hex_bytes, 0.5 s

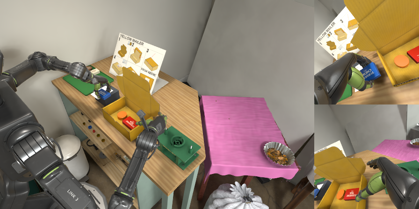R -36 703 689, -43 51 75, 87 0 50, 96, tips 15 -12 123, 21 106 124, 4 106 125, -13 107 122, -28 104 102. L -307 757 945, 0 100 0, -64 0 -77, 45, tips 15 -16 124, 24 -76 126, 7 -76 126, -10 -43 56, -22 -42 51. Base. Camera 883, 0 67 75, 100 0 0

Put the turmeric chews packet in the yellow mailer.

7FA8047FB800800800000800800800800800800800800800800800800800800800D6077A8967FE803938AE9800800800800800800800800800800800800800800800800800800
